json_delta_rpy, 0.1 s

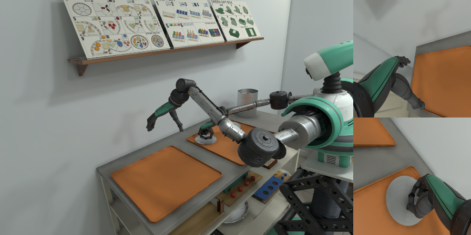R 640 149 13, 2 2 -100, 92 40 3, 3, tips 18 33 106, 19 59 108, 7 44 69, -10 40 61, -21 40 55. L 469 575 293, 1 0 -100, -85 -53 -1, 96, tips 15 21 118, 21 -114 119, 4 -115 120, -12 -115 117, -28 -112 97. Base. Camera -193 1035 664, 73 -57 -37, -64 -76 -7

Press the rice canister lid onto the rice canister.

{"right": {"position": {"x": 0.1, "y": -2.0, "z": 14.3}, "rotation": {"roll": 0.0, "pitch": 0.0, "yaw": -0.7}, "grip": 0.00, "little": {"little_x": -0.2, "little_y": 0.2, "little_z": -1.3}}}
